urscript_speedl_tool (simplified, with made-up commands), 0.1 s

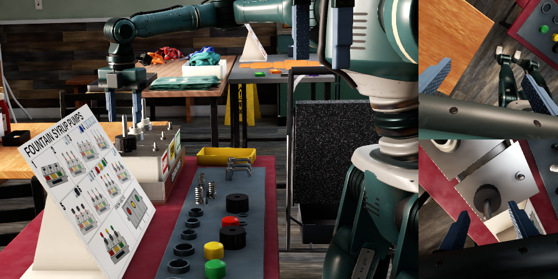R -216 301 1550, 0 100 0, 91 0 -42, 60. L 141 89 843, 0 100 0, -26 0 96, 110. Base. Camera 499, -1 23 97, 100 3 0

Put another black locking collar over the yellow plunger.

right: speedl(in_tool([-0.012, 0.123, -0.136, 0.02, -0.01, -0.50]), a=5)
right: rq_move(107)
left: speedl(in_tool([0.000, 0.000, 0.000, 0.00, 0.00, 0.00]), a=5)
left: rq_move(0)
set_base([0.000, 0.000, 0.00])
